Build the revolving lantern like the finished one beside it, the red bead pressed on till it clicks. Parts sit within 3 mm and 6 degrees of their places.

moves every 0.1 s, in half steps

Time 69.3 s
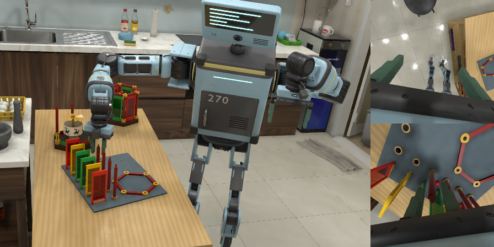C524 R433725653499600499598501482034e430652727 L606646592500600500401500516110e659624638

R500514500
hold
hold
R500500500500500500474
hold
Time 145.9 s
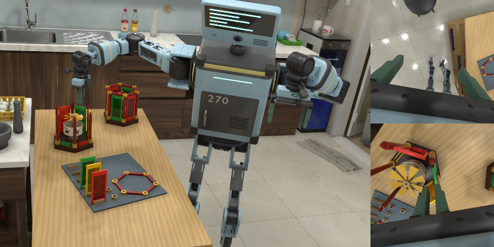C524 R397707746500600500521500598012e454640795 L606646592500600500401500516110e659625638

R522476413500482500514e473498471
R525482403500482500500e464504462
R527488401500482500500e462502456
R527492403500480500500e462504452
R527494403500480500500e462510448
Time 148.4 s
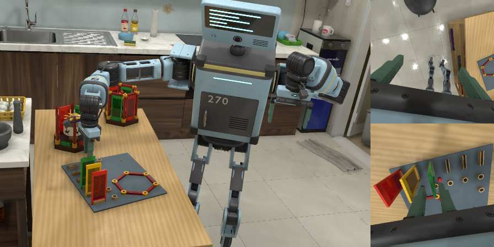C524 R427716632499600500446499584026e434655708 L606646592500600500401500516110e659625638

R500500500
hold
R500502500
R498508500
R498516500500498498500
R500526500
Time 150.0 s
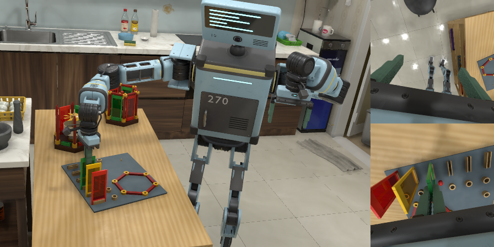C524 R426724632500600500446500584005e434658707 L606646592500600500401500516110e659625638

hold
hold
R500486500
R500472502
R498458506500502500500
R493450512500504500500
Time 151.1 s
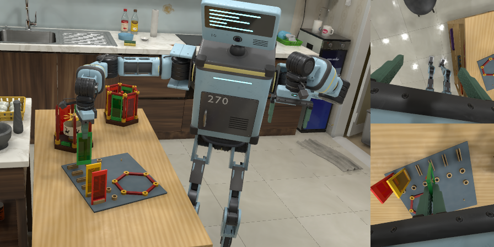C524 R419702647499600500460500591005e430650723 L606646592500600500401500516110e659625638

R460448578500522500500
R460450580502522498500
R458452582502524500500
R458454582500524500500
R458456582500524500500
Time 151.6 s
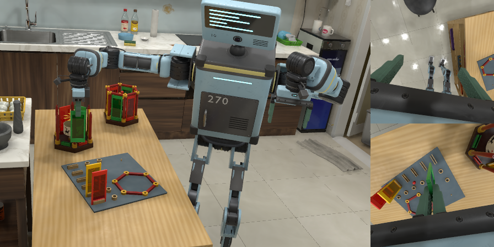C524 R408689669499600500480500598005e429647742 L606646592500600500401500516110e659625638

R458456582500524500500
R458458584500524500500
R456462586500524500500
R456464586502524500500
R456468586502524500500e512502543
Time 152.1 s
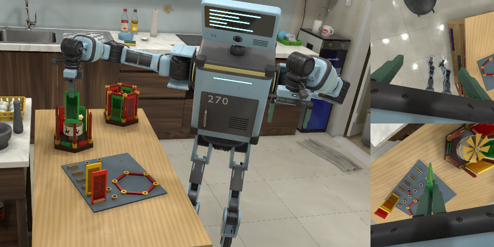C524 R397678693500600500503500600005e432644757 L606646592500600500401500516110e659625638

R456474586500526500500e512498541
R458484580500524500500e516486543
R463496572502520500500e516476537
R476508547502514500500e511480526
R487514523e509488518
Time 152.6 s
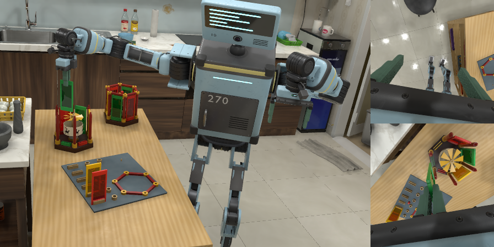C524 R387674712500600500522500598005e435641767 L606646592500600500401500516110e659624638

R496512508500502502500
hold
R500500500
hold
hold
hold
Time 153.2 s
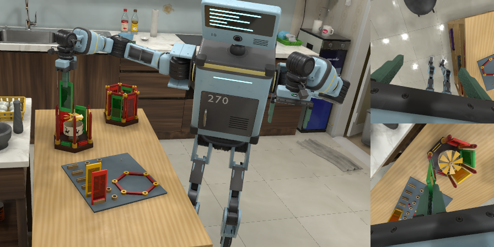C524 R386676714499600500524500597005e436640768 L606646592500600500401500516110e659624638

R500516500
R498536500
R498564500
R498584500
R500594502e502512508
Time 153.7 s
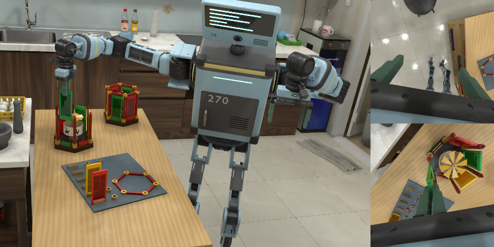C524 R386689713500600501524500597005e437640770 L606646592500600500401500516110e659625638

R500596500
R500592500
R500582500
R500560500
R500536500
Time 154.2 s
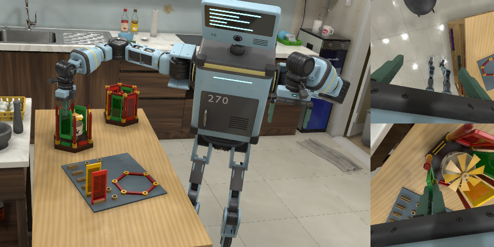C524 R386712713500600500524500597005e436643769 L606646592500600500401500516110e659624638

R502516500
hold
R500500500
hold
R500500500500500498500
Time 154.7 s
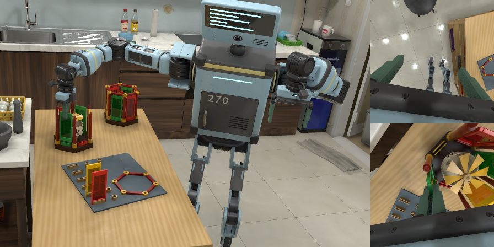C524 R386714713500600500524500597005e436643769 L606646592500600500401500516110e659624638

R500504500
R500508500
R500508500
R500508500
R500508500
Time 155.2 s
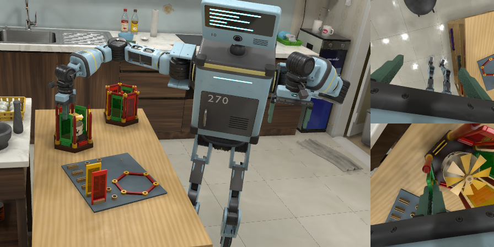C524 R386716713500600500524500597005e436643768 L606646592500600500401500516110e659624638

R500510502
R500510502
R500510500
R500512500
R500512500
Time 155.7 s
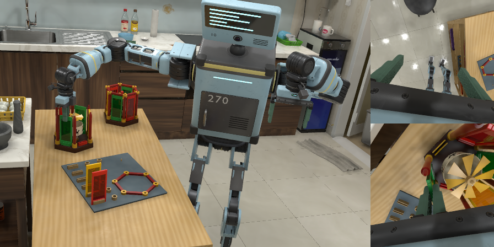C524 R386719713500600500524500597005e435643767 L606646592500600500401500516110e659624638

R500510500e500508500
R500506500
hold
R500502500
hold
R500502500500500500510
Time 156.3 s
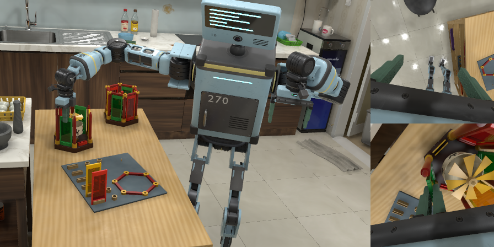C524 R386720713500600500524500597005e435644767 L606646592500600500401500516110e659625638

R500502500500500500507
hold
hold
hold
R500486500
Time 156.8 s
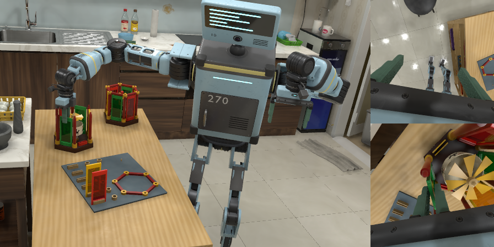C524 R386720713500600500524500597012e435644767 L606646592500600500401500516110e659625638

R500470500
R500456500
R502448496
R511450477500496500500
R524456455500488500500
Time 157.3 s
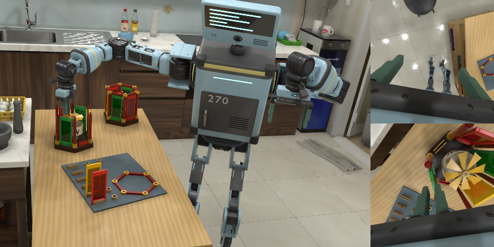C524 R387709712500600500523500597012e436642769 L606646592500600500401500516110e659625638

R537468430500482500500
R544476416500480500514
R548484408500478500500
R550490408500476500500
R550494408500476500500
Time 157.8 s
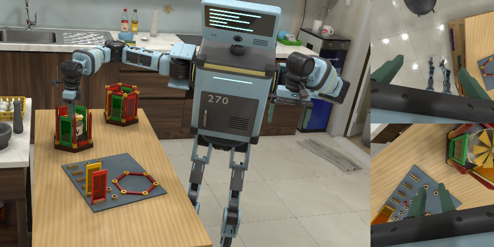C524 R398703689500600500503500600026e432644758 L606646592500600500401500516110e659625638

R550496406500476500500
R548498406500478500500
R548500406500478500500
R550504406500476500500
R550506406500476500500
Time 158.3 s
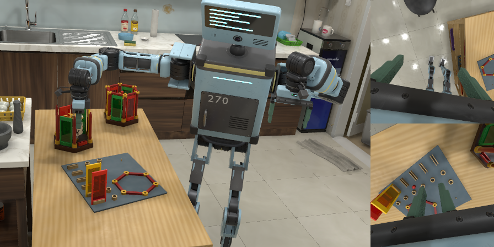C524 R410702666499600500484500599026e429648738 L606646592500600500401500516110e659625638

R550508408500476500500e502508418
R550508408500478500500e508506416
R548508406498478500500
R550516408500476500500
R548522408500476500500
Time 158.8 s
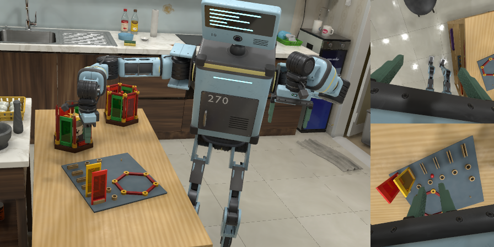C524 R425705638499600500460499592026e432652714 L606646592500600500401500516110e659625638

R548526410498478500500
R540532424498482500500
R531536442500486500500
R516536467500492500500
R505530486
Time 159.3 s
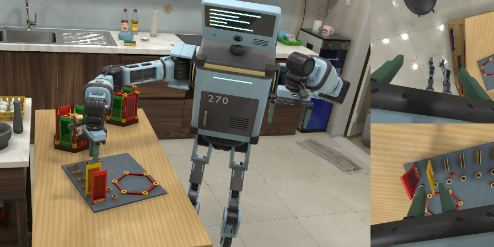C524 R434713620500600501447499584026e439656696 L606646592500600500401500516110e659625638

R500518498
hold
hold
hold
R500508500
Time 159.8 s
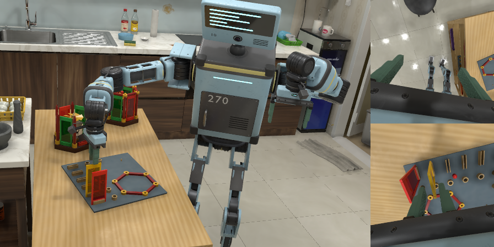C524 R434716620500600500447500584026e440657696 L606646592500600500401500516110e659625638

R500520502500498500500
R500528502
R498530500
R500528500
R500520500
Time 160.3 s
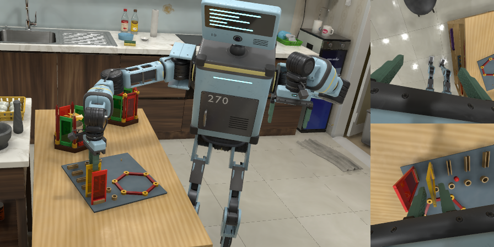C524 R434722620500600500446500584026e440660696 L606646592500600500401500516110e659625638

R500510500
hold
hold
R500500500500500500474
hold
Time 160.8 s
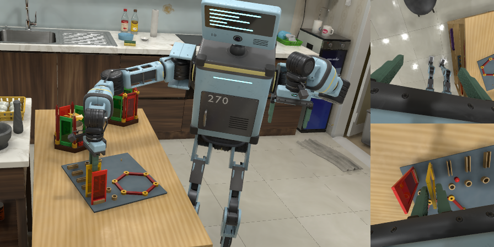C524 R434724620500600500446500584009e440660695 L606646592500600500401500516110e659625638

hold
hold
hold
hold
R500486500
R498472500
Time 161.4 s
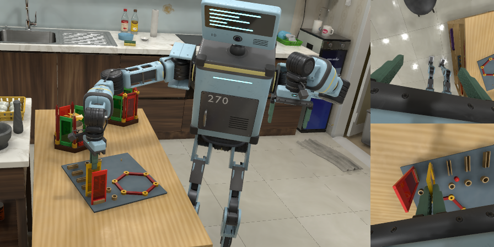C524 R434722620500600500446500584005e440660696 L606646592500600500401500516110e659625638

R496454506500504500500
R491442516500508500500
R478434537500518500500
R467434558500530500500
R459440570500534500500
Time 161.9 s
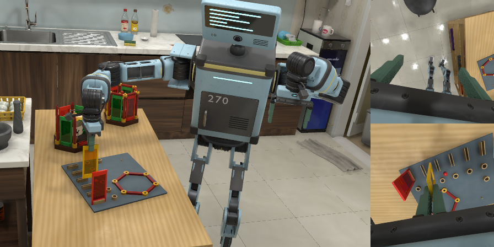C524 R428706629499600500461500592005e435654704 L606646592500600500401500516110e659625638

R457448572500536500500
R457456574502538500500
R457458574502536500500
R457460572500536498500
R455464572500536498500
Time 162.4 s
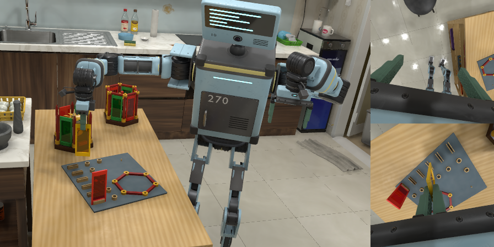C524 R417694650500600500495500600005e430649723 L606646592500600500401500516110e659625638

R455466574500536500500
R457468574502538500500
R457470572502538500500
R457470572500536500500
R457472572500536500500
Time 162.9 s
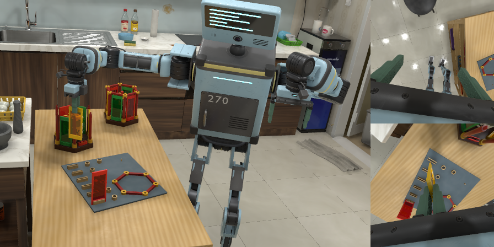C524 R405686670500600500529500596005e429646739 L606646592500600500401500516110e659625638

R457472572500536500500
R457474572500536500500
R455476574500536500500
R455476572500536500500e506502542
R457476572502536500500
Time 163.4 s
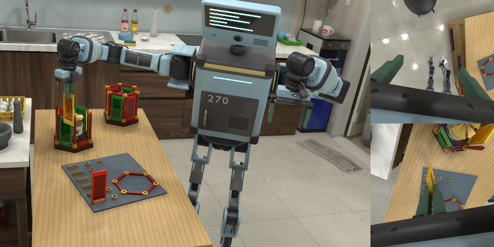C524 R394679690500600499560500580005e431645752 L606646592500600500401500516110e659624638

R457478572502538500500
R457482574502536502500
R457482574500536502500
R457484574500536500500
R455488572500538500500e507486522
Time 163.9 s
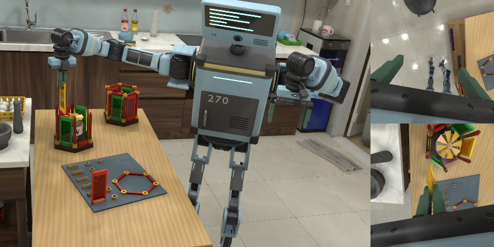C524 R382674710500600500584500554005e433644761 L606646592500600500401500516110e659624638

R455492572500536500500e511478526
R459498570500534500500e511474524
R463504566500532500500e509474520
R472512545502524502500e507482512
R483516525500514502500e504488510
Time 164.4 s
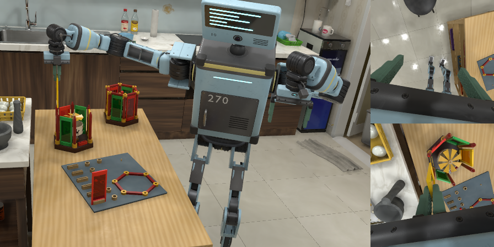C524 R373674726500600500595500530005e435638766 L606646592500600500401500516110e659624638

R494514510
hold
hold
hold
R500516498
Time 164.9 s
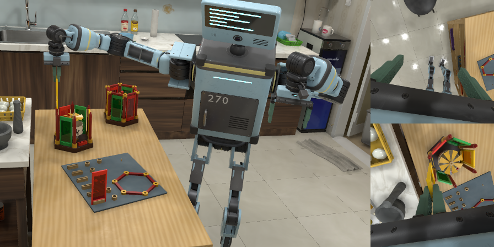C524 R372676727500600500596500528005e436638767 L606646592500600500401500516110e659624638

R500538498
R500564500
R500582500500502500500
R500594500
R500596500e498518500
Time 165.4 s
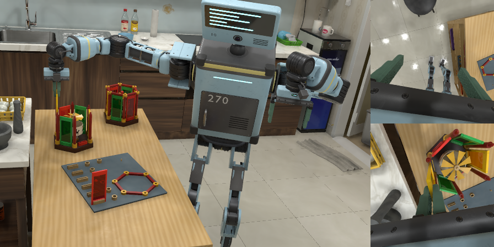C524 R372697727500600500596500527005e436639769 L606646592500600500401500516110e659624638

R502590500e496518496
R502580498e496516494
R500560500
R500538500
R500518502
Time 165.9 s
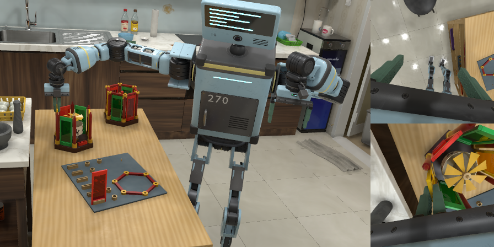C524 R373714726500600500596500528005e435643767 L606646592500600500401500516110e659624638

hold
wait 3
R500502500
R500506500
R498508500
R498508500
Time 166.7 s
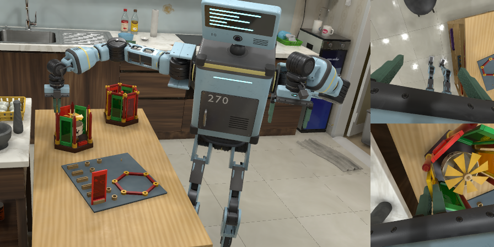C524 R372715726500600500596500528005e435643767 L606646592500600500401500516110e659624638

R500508500
R502510500
R502510500
R500500500
hold
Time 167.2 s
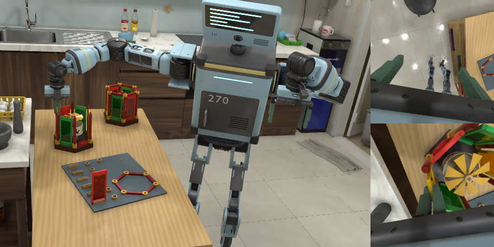C524 R373716727500600499596501527005e435643767 L606646592500600500401500516110e659624638

hold
hold
hold
hold
hold
R500496500
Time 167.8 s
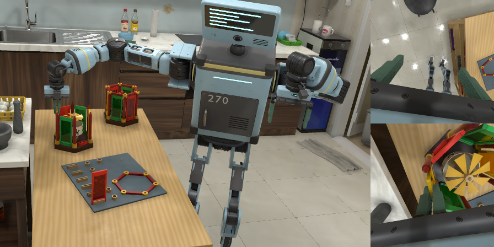C524 R372716726500600500596500528005e435643766 L606646592500600500401500516110e659624638

R500492500
hold
hold
hold
R500504500
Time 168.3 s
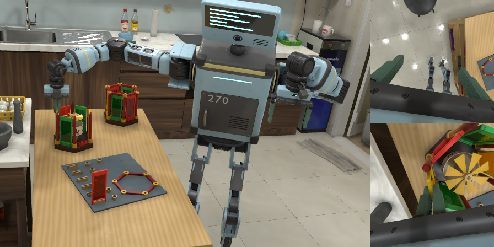C524 R372715726500600500596500528005e435643767 L606646592500600500401500516110e659624638

R502508500
R502510500
R500510500
R498512500
R500512500
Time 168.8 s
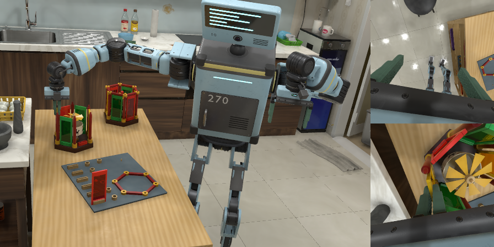C524 R372718726500600500596500528005e435643766 L606646592500600500401500516110e659624638

R500512500
R500510500
R500508500
hold
hold
R500502500500500500510
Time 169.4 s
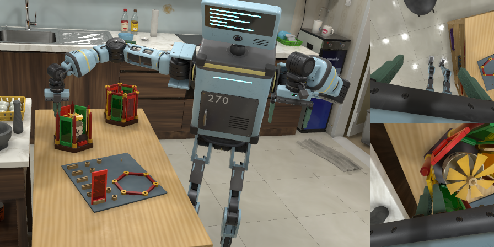C524 R372720726500600500596500528005e435644766 L606646592500600500401500516110e659624638

R500502500500500500507
hold
hold
R500498502
R500484502
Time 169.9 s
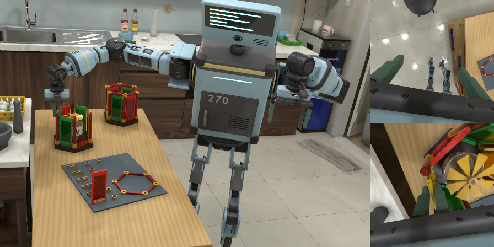C524 R372720726500600500596500528012e435644766 L606646592500600500401500516110e659624638

R500470500
R500456498
R502450496
R513454479500506500500
R526460459500512498500
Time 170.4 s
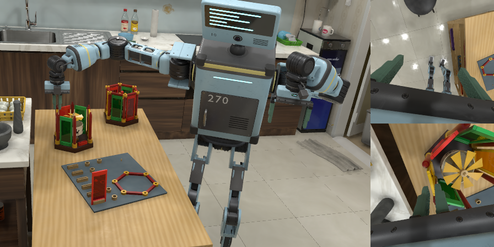C524 R374709725500600500597500526012e436641768 L606646592500600500401500516110e659624638

R537470436500520500500e496502492
R546478418500526500514e493506484
R552484409500528500500e489506474
R554488409500528500500
R554492409500528500500
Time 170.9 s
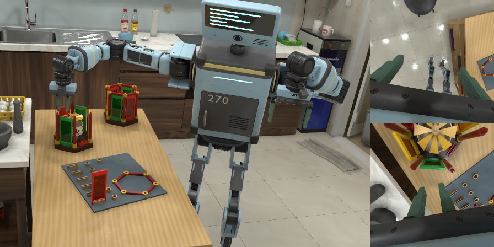C524 R386703704499600500600501503026e434642763 L606646592500600500401500516110e659624638

R554496409500528498500
R554496409500528500500
R554496409500528500500
R554498409500528500500
R554500409500528500500
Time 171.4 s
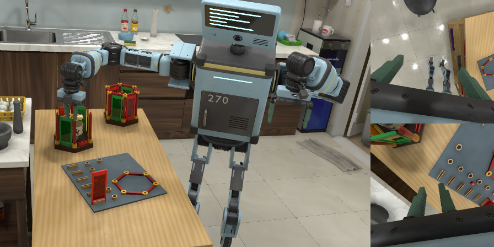C524 R400702679499600500597501477026e430645749 L606646592500600500401500516110e659624638

R554502409500528500500
R552504409500528500500
R554504409498528500500
R554504409498528500500
R554506409500528500500
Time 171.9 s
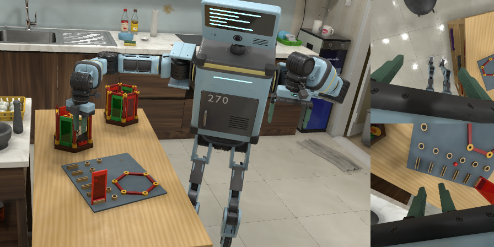C524 R415702654499600500588501452026e429651729 L606646592500600500401500516110e659624638

R554508409500528500500e512512415
R554510411500528500500
R552508411500528500500
R552512411498528500500
R552514411498528500500
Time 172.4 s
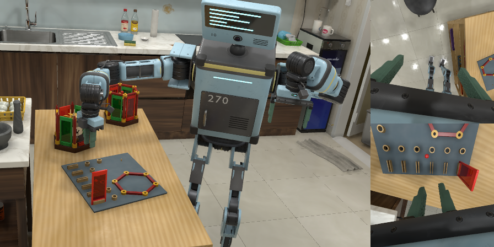C524 R428704632499600500574501433026e435654706 L606646592500600500401500516110e659624638

R552520411500528500500
R552524413500526500500
R543530428500522502500
R532534446498516502500
R517532471498508500500
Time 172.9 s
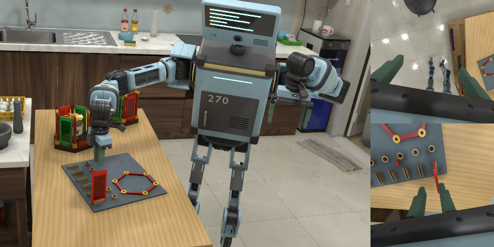C524 R441712608499600500555501417026e447658685 L606646592500600500401500516110e659624638

R506526490
R500516498
R500506500500500500500
hold
hold
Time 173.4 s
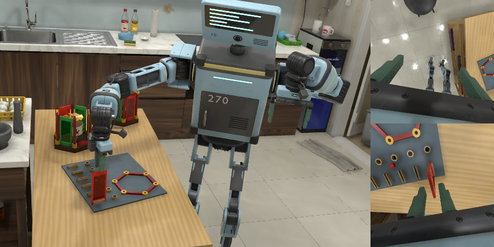C524 R442716607499600500554500416026e448660684 L606646592500600500401500516110e659624638

R500510502
R498520502
R498528500
R500532498
R500528500
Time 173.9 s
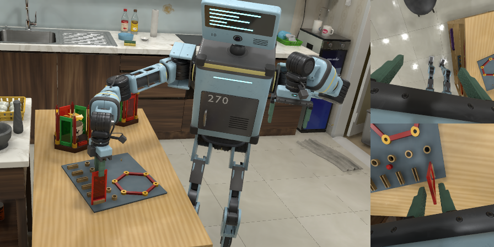C524 R442722607499600500554500416026e449662683 L606646592500600500401500516110e659624638

R500520500
hold
R500502500
R500500500500500500474
hold
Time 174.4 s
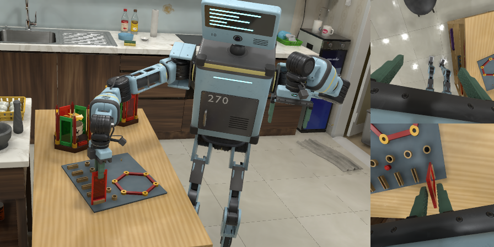C524 R442724607499600500554500416012e449663683 L606646592500600500401500516110e659624638

hold
hold
hold
hold
R500486500
R500472500
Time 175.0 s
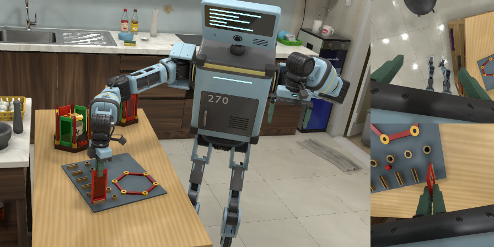C524 R442722607499600500554500416005e449663683 L606646592500600500401500516110e659625638

R498456506
R495444516
R486434539500498500500
R479432561500496500500
R472438577500496500500
